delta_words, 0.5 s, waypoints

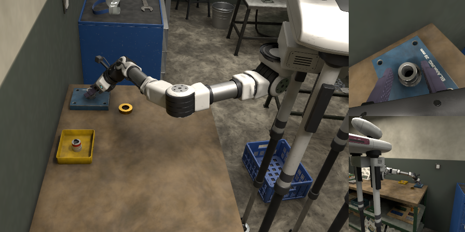R -288 871 1237, -70 69 18, 25 0 97, 52. Base. Camera 930, 5 62 78, 100 -8 0

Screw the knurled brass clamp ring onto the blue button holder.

R right 45 up 43 near 14 tipaway 12 ccw 19 tipright 18 open 15 B500500500
